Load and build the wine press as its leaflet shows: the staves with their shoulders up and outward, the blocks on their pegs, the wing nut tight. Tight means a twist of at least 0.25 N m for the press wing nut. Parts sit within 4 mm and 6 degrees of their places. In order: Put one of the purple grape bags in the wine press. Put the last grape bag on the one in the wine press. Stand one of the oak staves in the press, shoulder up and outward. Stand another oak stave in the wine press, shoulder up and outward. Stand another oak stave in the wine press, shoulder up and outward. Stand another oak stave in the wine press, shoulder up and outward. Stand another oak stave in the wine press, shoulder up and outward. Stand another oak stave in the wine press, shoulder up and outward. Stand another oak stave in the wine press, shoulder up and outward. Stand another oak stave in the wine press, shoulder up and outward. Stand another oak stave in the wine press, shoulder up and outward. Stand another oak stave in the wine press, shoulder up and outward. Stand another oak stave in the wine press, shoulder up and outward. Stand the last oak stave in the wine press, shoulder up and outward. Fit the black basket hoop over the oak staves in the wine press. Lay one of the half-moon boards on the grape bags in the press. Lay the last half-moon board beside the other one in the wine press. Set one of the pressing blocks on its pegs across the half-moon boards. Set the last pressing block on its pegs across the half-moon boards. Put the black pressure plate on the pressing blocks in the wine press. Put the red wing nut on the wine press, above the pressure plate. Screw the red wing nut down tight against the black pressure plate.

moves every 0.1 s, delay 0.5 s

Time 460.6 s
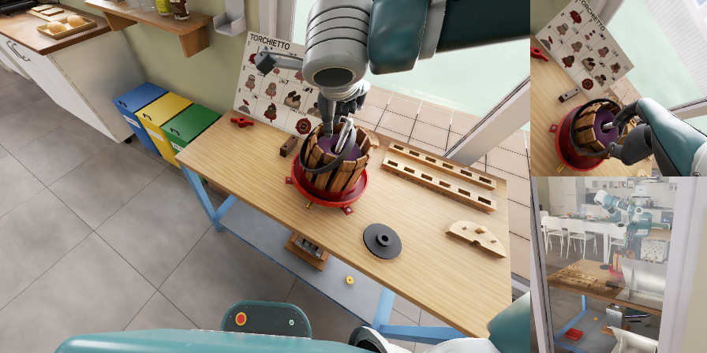C554 R532571335517598492537501593028t514525624i523567625m507569625r490541565l478539559e585498278

R498506498487472486500m500499500e488501512
R498506498489472484500e485498512
R499506497491473484500e485498511
R502508497493477485500
R505510496496481487500
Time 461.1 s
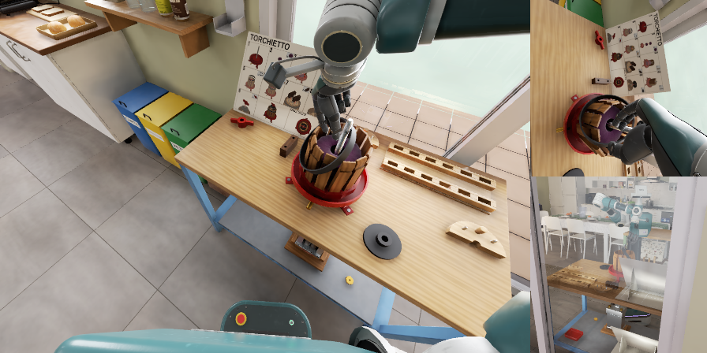C554 R533574335538589475487532594026t515526624i523567625m506568625r490540566l478539559e588504280

R508510496498488492500
R508509497
R506505498
R502502499
hold
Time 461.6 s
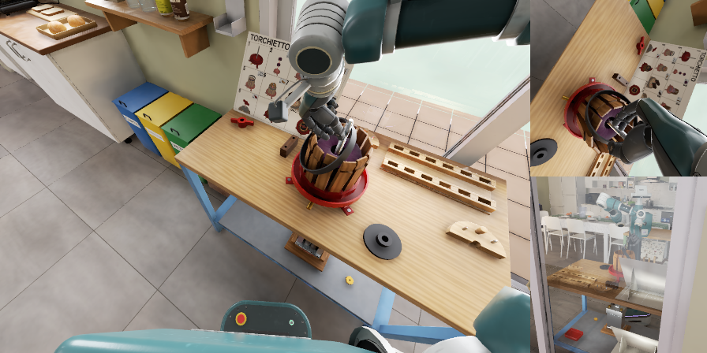C554 R535577335569571486460554574026t515526624i523567625m506567625r490540566l478539559e581503286

hold
hold
R502502498501500499500t500502500i500498500m500498500
R506505497t500505500i500495500m500495500
R511509497
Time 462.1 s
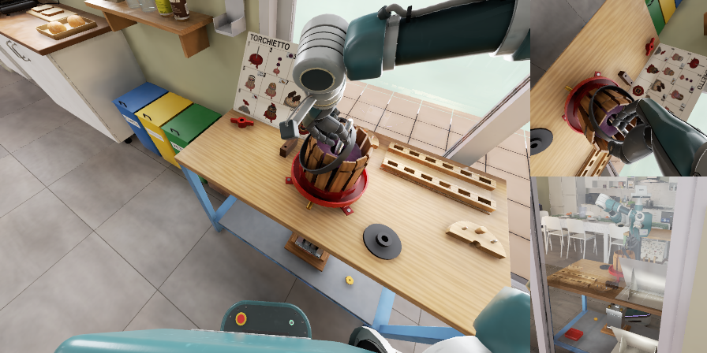C554 R539581334573567490457557570026t515526624i523567625m506567625r490540566l478539559e582505286

R514512497500500499500t500505500i500495500m500495500
R513511497t500504500i500495500m500495500
R508508498t500504500i500495500m500495500
R503503498t500504500i500495500m500495500
Rt499505500i500495500m500495500
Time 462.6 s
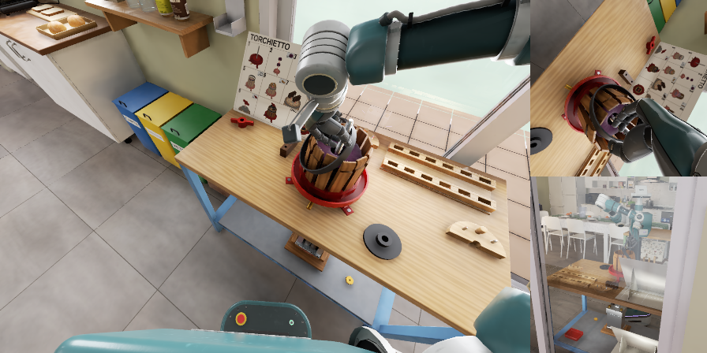C554 R541582334574567491458557571019t515529624i523564625m506564625r490540566l478539559e583505286

R499499499t499505500i500494500m500495500
Rt500505500i500499500m500500499
Rt500505500i500500499m500501499
Rt501510496i498492497m499493497r500500499l501500499
Rt502520491i497486495m499487495r500500497l501500497
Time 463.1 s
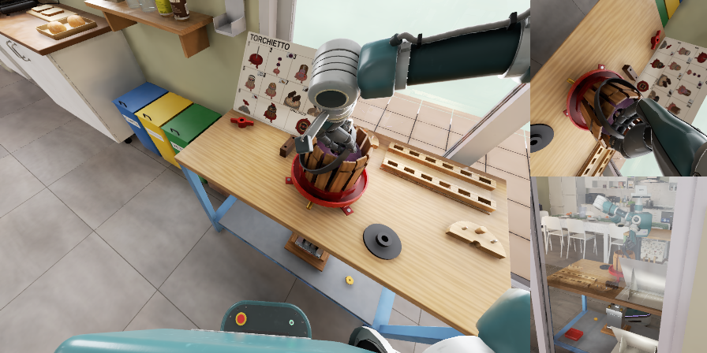C554 R545586333574566491458557570006t516536625i524557626m506556626r490540566l478539559e587508285

Rt504528485i496481492m498483491
Rm498485492r500500497l501500497
Rr500500497
Ri493484493l500500498
R498498497500499500500t502529485r500500497l500500498
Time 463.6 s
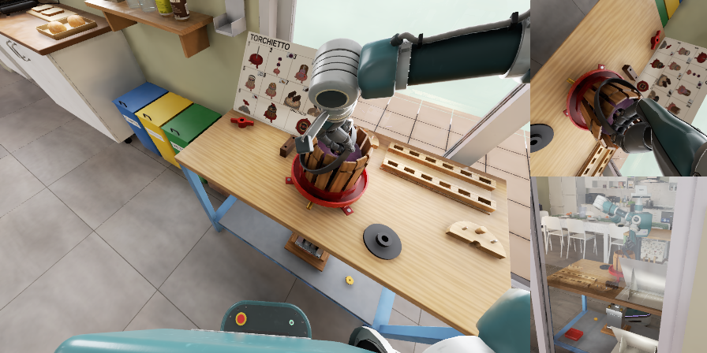C554 R546586333574566491458557570000t515541624i524555626m506555625r490540565l479539559e587508285

R499497498500499501500
R499496498r500501497l500501498
R500494498501500502500e504497494
R500489497501499504500
R500485496501498505500i501483493r500501498l500501499
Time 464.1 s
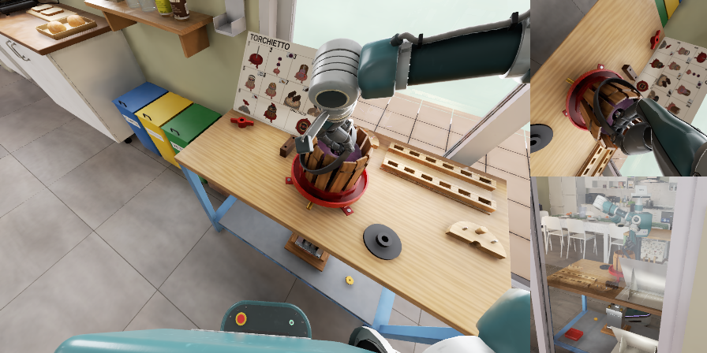C554 R546586333574566491458557571000t516541624i521553626m509553625r490540561l479539555e587508284

R500481496501498507500
R500480497501498508500i499484493m496485492r500501499l500501499
R500479496501498508500i493487494m496484491r499502499
R500479496500499507500
R502480500496500507500
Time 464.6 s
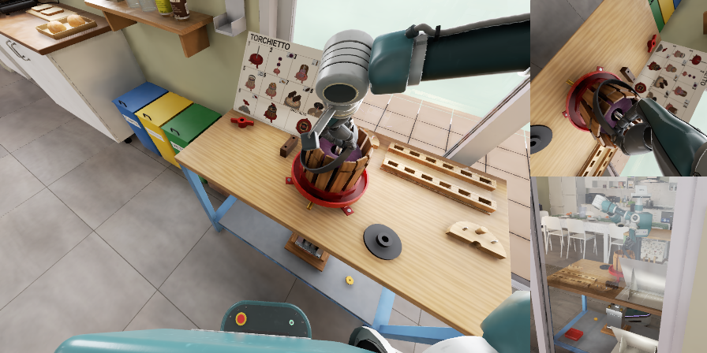C554 R546583332571570493454555570000t515541624i518552625m508553625r490541558l479540552e590507282

R504481506492502506500t505527486i496485493
R505485511486503503500
R506488515482504501500e484497517
R506490517480504501500t507528486i495488494e480498522
R506490516481504501500
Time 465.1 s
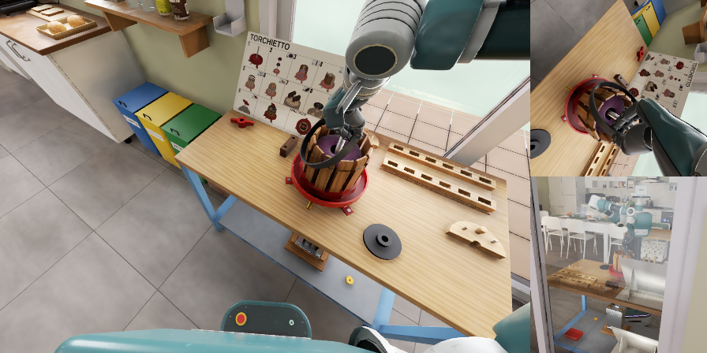C554 R546574332562579495445547569000t513542623i524552626m506554626r490543556l478542551e597508274

R505491513483502500500
R505492510486501500500
R504494506491501500500
R502496503494501499500i494486494
R500498501
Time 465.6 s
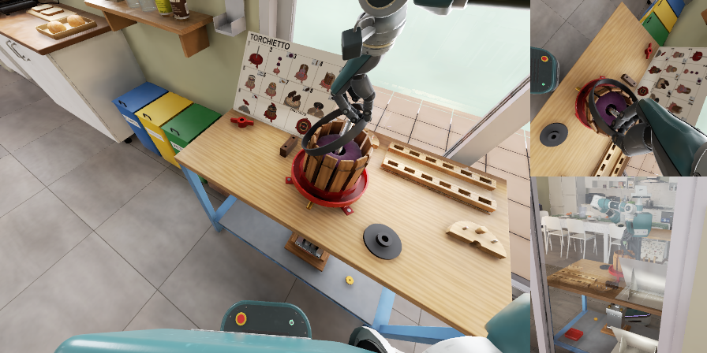C554 R549567338556577470446562557000t513541623i526551625m505554626r490543556l478542551e593508279

hold
Rt508528486i498484493m500484491
hold
R500499498501500500500
R501501498502500503500
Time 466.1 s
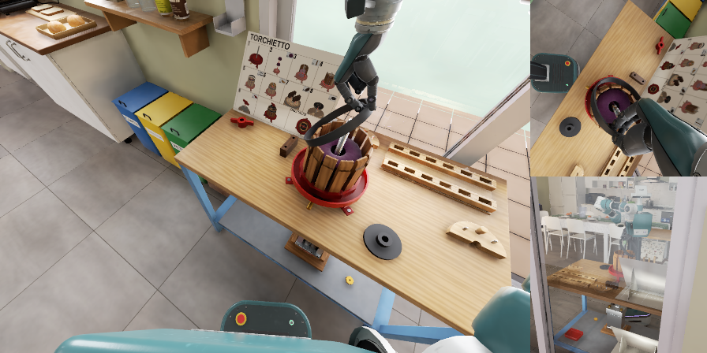C554 R551564342555570454446571545000t513541623i523553626m505554626r490543556l478542551e586509287

R503503497505501506500
R507507495508501509500
R509509493511500513500
R510510491513500515500e537516469
R510511490514500516500e536519466
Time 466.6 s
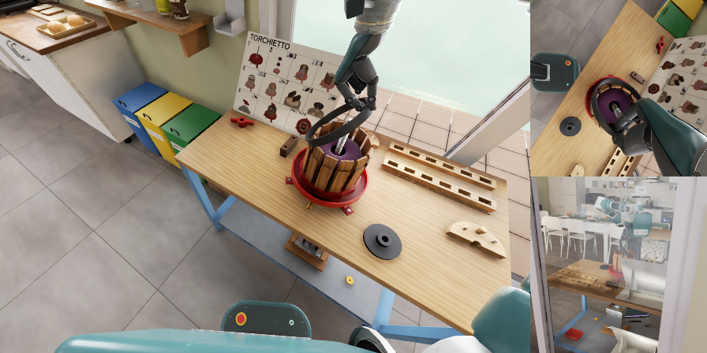C554 R551564342555571455446571545000t513541623i520553626m505554625r490543556l478542551e585510287

R510512490513500515500
R510514491511500514500
R509515492510500513500t506528486
R508516491510500512500
R508516491510500511500
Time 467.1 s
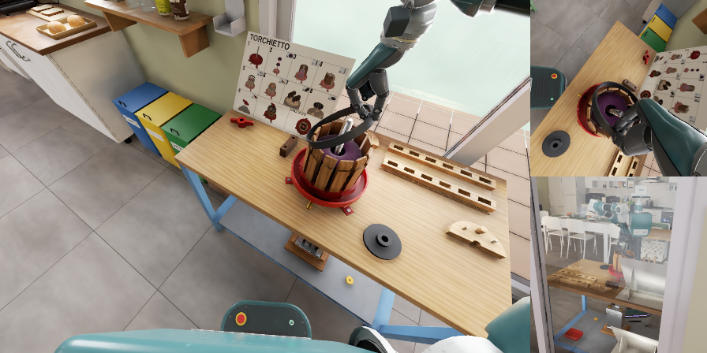C554 R555570340538587469434549556000t513541623i520553626m505553625r490543556l478542551e598515277

R508516492509500510500
R506513494507500508500
R503510496505500507500
R501506497504500505500
R501504498503500503500
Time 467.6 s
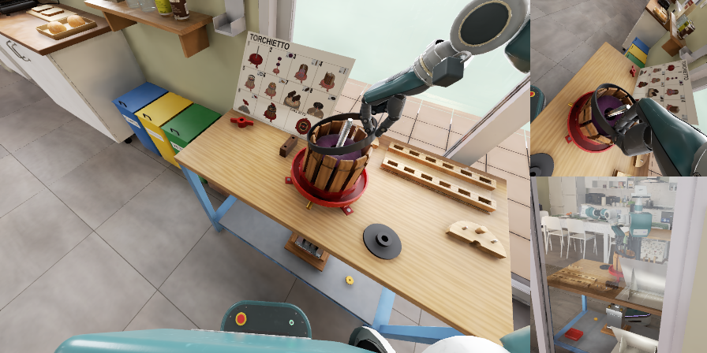C554 R559578336516598487425520563000t513541623i520553626m505553625r490543556l478542551e613528261

hold
hold
R499499499
Rt506527487
R499500498
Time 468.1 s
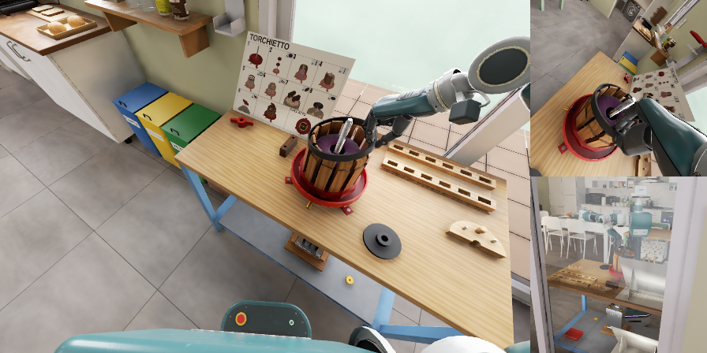C554 R561584335503600498423504564000t513541623i520553626m505553625r490543556l478542551e618537251

R500502497502500503500
R502505497505499507500
R503506496506499509500
R503507496506500508500
R501505497505500506500
R500503498504500504500
R499501499
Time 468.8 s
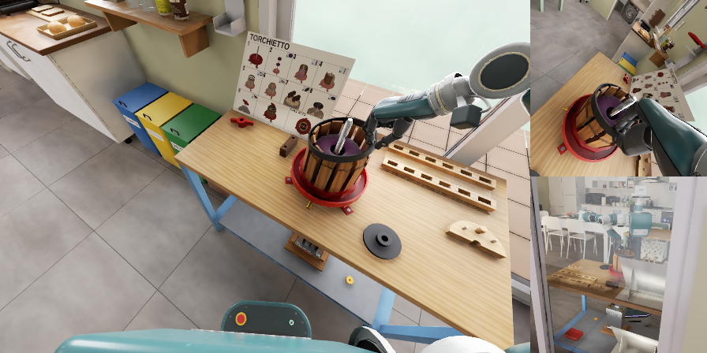C554 R562585334501600499423502564000t513541623i520553626m505553625r490543556l478542551e619539249

hold
hold
hold
R499500499t503514495i500490496m500491496
R499501499t500501500i500499500m500499500
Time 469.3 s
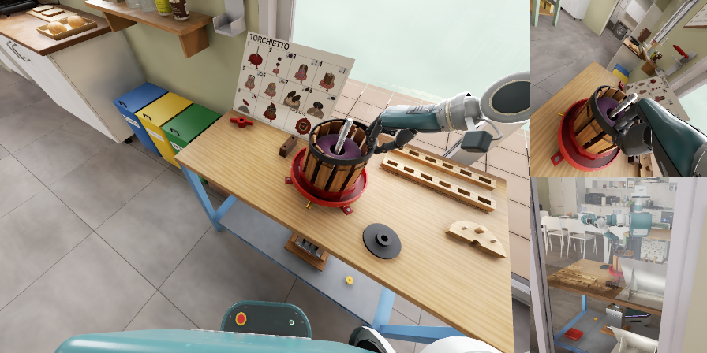C554 R563588334489599508424486563000t513541623i520553626m505553625r490543556l478542551e621545242

Rt500499500i500501500m500501500
R499499499t500499500i499502500m500502500
R499497499t500499499i499502499m500502499
R499493499t500498500i499503500m500503500
R499486499t501491500i501509500m500508500r500499502l500500502
R499482499t502486501i502514500m501513500r500498506l501498505
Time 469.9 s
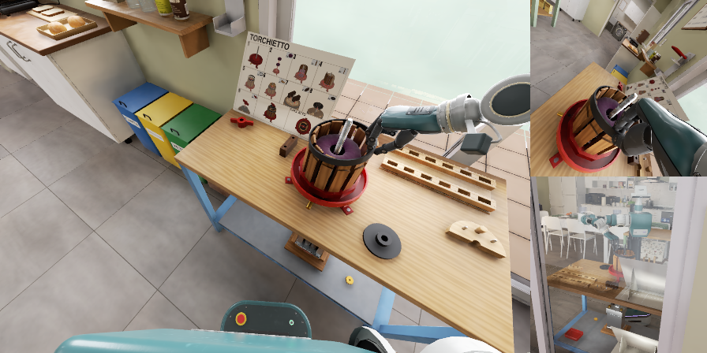C554 R563588334489599509424485563000t512540624i520554626m505554626r490543556l478542551e621545241

R498484499i503512500r500499504l500499503
R498489499r501497504l501498505
Rt501497500i502502500r501498504l501499504
R499498499l501499503
Rr500500502l500500502
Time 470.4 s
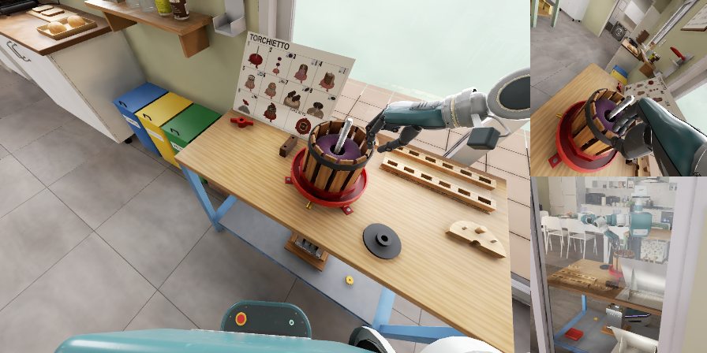C554 R563585334489599509424486563012t513534624i520560626m505561626r490542557l478542552e621545241

Rr499501501
Rr499501501 B501500499
Rr500501501 B504498490
B511495473
Rr500500501 B519492454
B525490441
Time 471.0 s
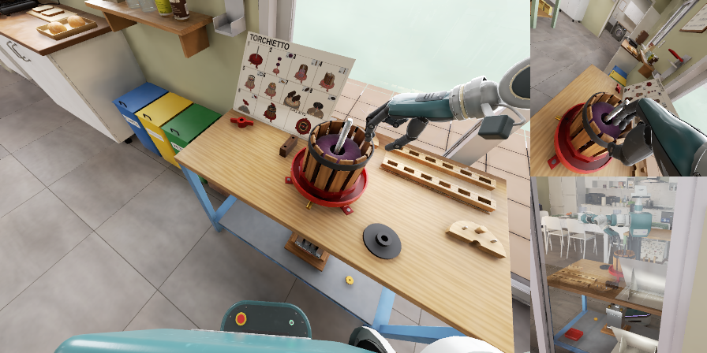C554 R563581334489599509424486563030t515524624i523570626m506569626r491539564l479539559e621544242

B527489436
B525489440
B520491452
B513495469
hold
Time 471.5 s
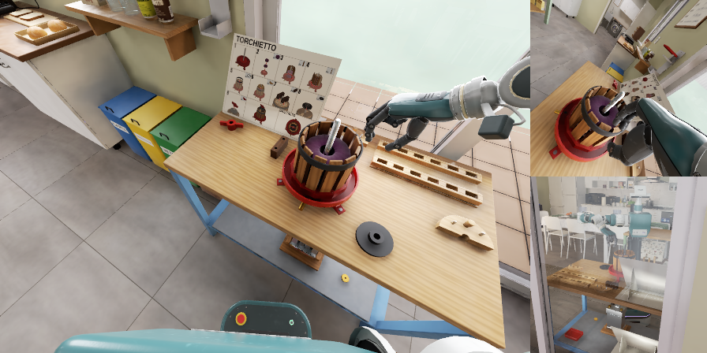C553 R563581334489599509424486563030t515524624i523570626m506570626r490540566l478539560e621544242

hold
hold
hold
hold
hold
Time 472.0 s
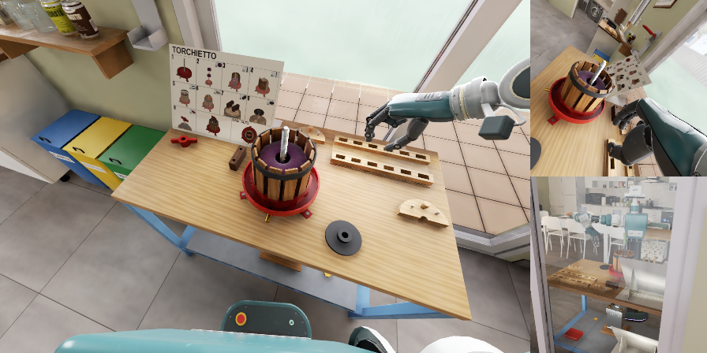C554 R563581334488599509424485563030t515524624i523570626m506570626r490540566l478539560e620544241

hold
hold
R497502504
R495506511500501499500
R492513522499502499500
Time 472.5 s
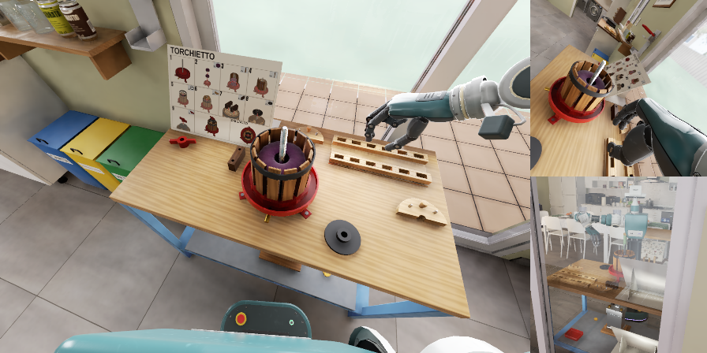C554 R563581334489599509424486563030t515524624i523570626m506570626r490540566l478539560e621544242

R489518532498502499500
R485523541498503498500
R483526547499504497500e482491550
R482528549499504497500e478493551
R482528550499504498500e474498552
R482528550499504498500e471503550
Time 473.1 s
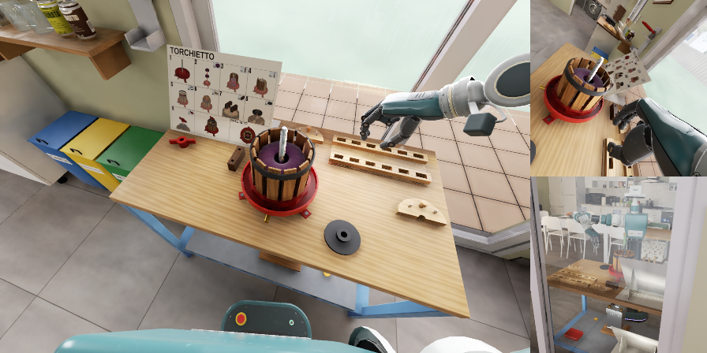C554 R561584339490599508424487564030t515524624i523570626m506570626r490540566l478539560e620542247

R483528550499504498500e468508548
R483528550499504497500e464513547
R483528550499504497500e460517545
R482528550499503498500e455523543
R483528549499503498500e449528542
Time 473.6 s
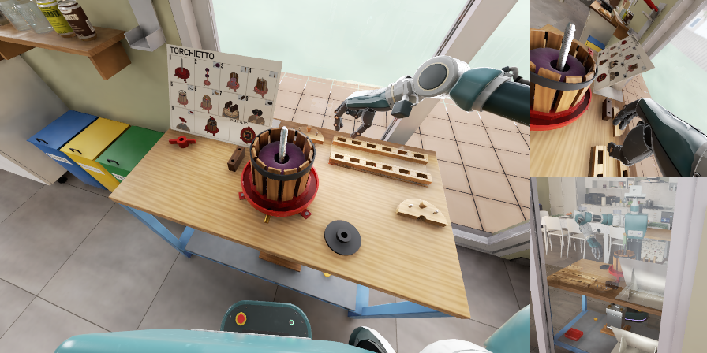C554 R554598363493600504428492569030t515524624i523570626m506570626r490540566l478539560e610538272

R485527543499503498500
R488525534500503498500
R493521519500502499500
R497516506
R500508499
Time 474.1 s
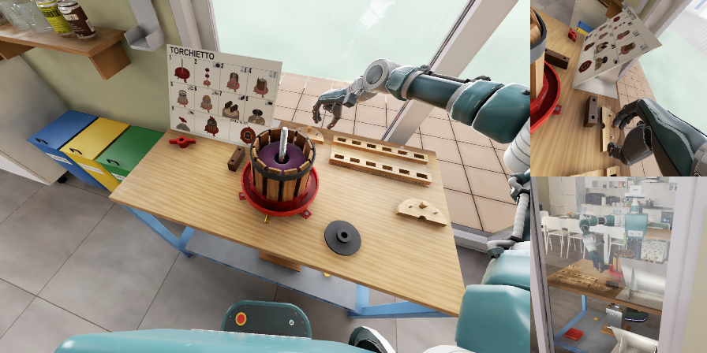C554 R546613389497600501432497573030t515524624i523570626m506570626r490540566l478539560e591545296

R500502498
hold
hold
hold
hold
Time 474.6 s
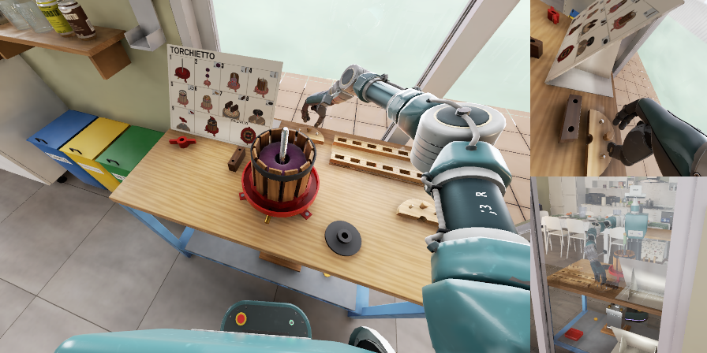C554 R541625403499600499435500576030t515524624i523570626m506570626r490540566l478539560e572557308

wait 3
R497505499t500505500i500494500m500494500
R496511499
R496514498t500505500i500494500m500494500
R499512498t500504500i500494500m500494500
R499508498t500504500i500494500m501494500
Rt500504500i500494500m501494500
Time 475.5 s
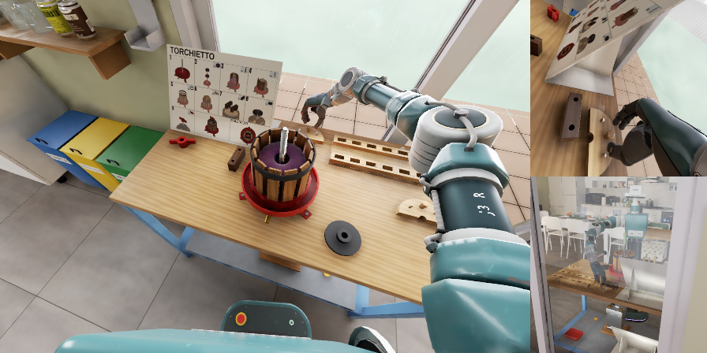C554 R541626404499600499435500576030t515524624i523569626m506569626r490540566l478539560e572558308

Rt500504500i500494499m500499499
Rt500502499i500498499m500498499
Rt501508498i499497499m499495498r500500499l501500499
Rt501513496i499495498m499493497r500500497l501500497
Rt501510497
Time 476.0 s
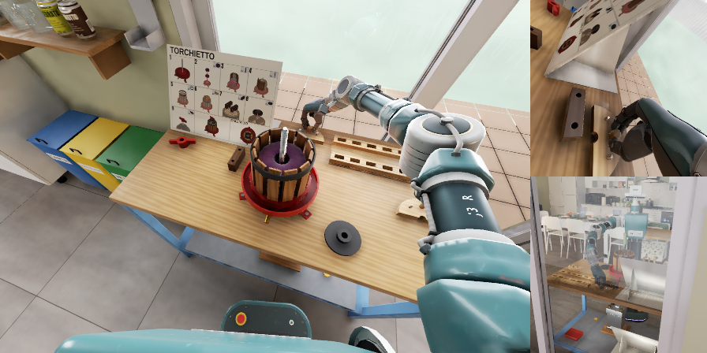C554 R540632404499600499435500576013t515531624i524559626m506559626r490540566l478539560e570562309

Rt501511497m500494498r500500497l501500497
Rt501510497r500500497l501500498
R499498498l500500498
R499497498r500500497l500500498
R499496499
R499494499i499495498r500501497l500501498
R499490498
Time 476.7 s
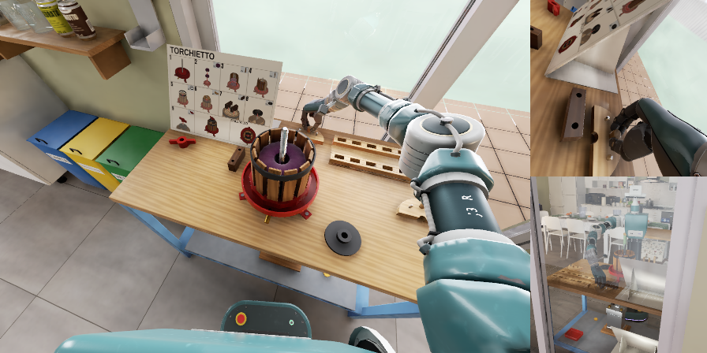C554 R540632404499600499435500576010t515533624i524557625m506558625r490540563l479539557e570562309

R499486498
R499478497r500501499l500501498
R497470495t501512496i498494498m500494497r500501499e507479499
R494457489t501513496m500493497
R490448482t501515496i498493498r499501499
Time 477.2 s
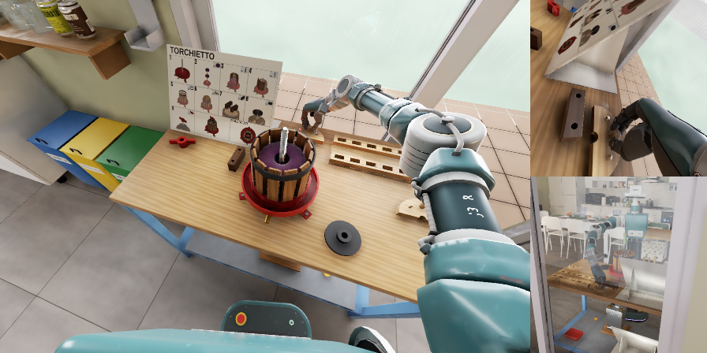C554 R540631404499600499435500576010t515532624i524557625m506558626r490540559l479540554e570561309

R488444477l500501500
R487444475r500501499e516460486
R486444475m499492496r500501499e512461486
R485445475e509464485
R483448470
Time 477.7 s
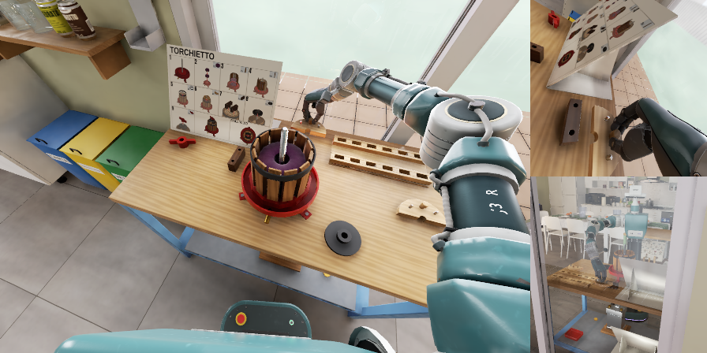C554 R539619402499600500435500576009t515533624i524557625m506557626r490541557l478541551e575551307

R480454464
R477466457
R473478452500500500500e510473478
R470489448e508474479
R470496447e506478481
